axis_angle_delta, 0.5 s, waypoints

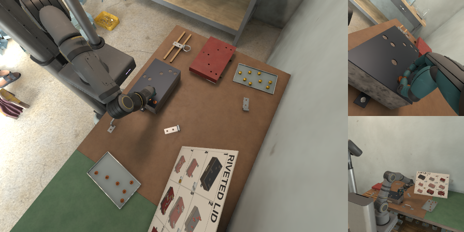R 419 3 79, -3 12 -99, 9 99 12, 0, tips 14 31 90, 16 45 92, 6 37 56. Base. Camera 675 -208 702, -19 29 -94, 85 52 -1

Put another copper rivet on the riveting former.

position: 0.0 0.0 -0.5; thumb: 0.0 -0.2 0.0; index: 0.0 0.1 0.0; middle: 0.0 0.0 0.1
base: 0.0 0.0 0.0
